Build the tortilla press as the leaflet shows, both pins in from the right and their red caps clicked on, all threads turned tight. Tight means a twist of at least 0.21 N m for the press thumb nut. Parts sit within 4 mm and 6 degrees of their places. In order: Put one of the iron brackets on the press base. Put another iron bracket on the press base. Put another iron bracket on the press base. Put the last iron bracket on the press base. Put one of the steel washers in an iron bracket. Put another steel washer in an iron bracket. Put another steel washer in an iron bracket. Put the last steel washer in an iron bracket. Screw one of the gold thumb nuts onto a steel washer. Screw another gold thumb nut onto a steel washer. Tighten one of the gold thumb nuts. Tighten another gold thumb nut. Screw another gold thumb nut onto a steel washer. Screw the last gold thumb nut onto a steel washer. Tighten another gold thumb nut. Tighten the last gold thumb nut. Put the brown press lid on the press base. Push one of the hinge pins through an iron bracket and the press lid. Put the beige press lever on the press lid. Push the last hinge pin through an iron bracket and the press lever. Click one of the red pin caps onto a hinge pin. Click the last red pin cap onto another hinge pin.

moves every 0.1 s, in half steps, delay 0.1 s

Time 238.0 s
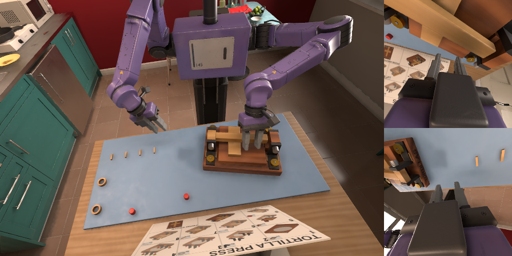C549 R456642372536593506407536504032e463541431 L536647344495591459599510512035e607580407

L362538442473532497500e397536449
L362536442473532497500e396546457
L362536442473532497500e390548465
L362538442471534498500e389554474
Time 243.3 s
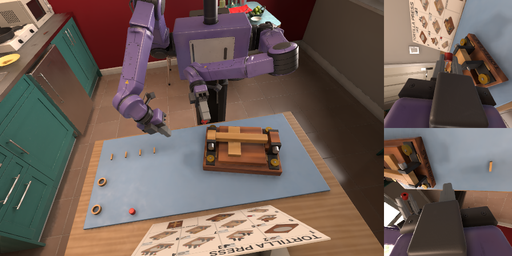C549 R471645363546587517411546503000e461551419 L505636376523540411475591534019e562576402

R630526426518492469500 L534580562494434562500e425458539
R630526426520492469500e518618424 L524576534496448551500e457508510
R623524440520490469500 L510558509498464535500e481526495
R604520464518490469500 L503532492501480519500e498524490
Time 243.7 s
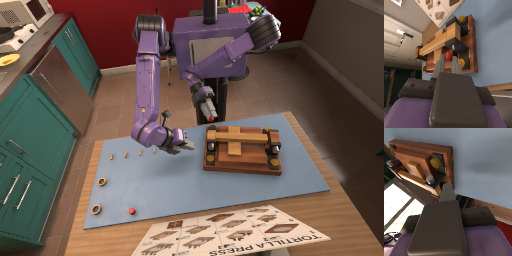C549 R491649351558576529420559505000e462565408 L511648386539547421437576514019e552571407

R573512489514494475500e510572475 L499512487
R538504509e517528494
R515500516e519498504
R505500513499500498500e510490505 L501498502
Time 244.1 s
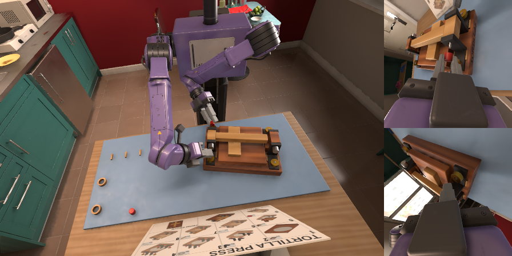C549 R507652348567563540429570508000e466580402 L511652385542550424430571508019e552575405

R500500504
hold
hold
hold
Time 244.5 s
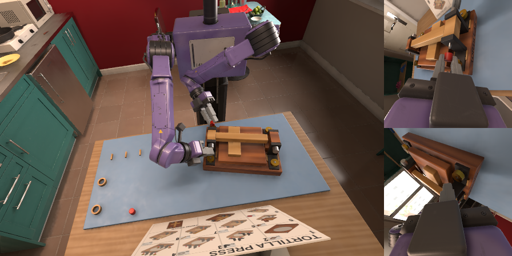C549 R507652349567563539430570508000e467579402 L511652385541550424430571509019e552574405

hold
hold
L499498503
hold
hold
